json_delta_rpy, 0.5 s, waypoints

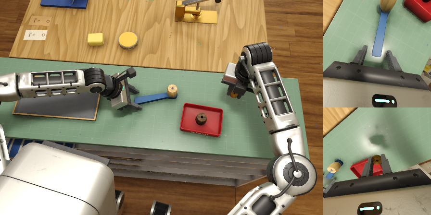R 556 -263 106, 0 -1 -100, -11 -99 1, 23. L 488 58 20, 23 -47 -85, -89 -45 0, 55. Base. Camera 140 -127 843, 38 10 -92, 26 -97 0

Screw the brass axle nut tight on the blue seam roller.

{"right": {"position": {"x": -8.3, "y": 163.0, "z": 0.7}, "rotation": {"roll": 0.2, "pitch": 0.3, "yaw": 23.1}, "grip": 0.00}, "left": {"position": {"x": 0.0, "y": 0.0, "z": -3.0}}}
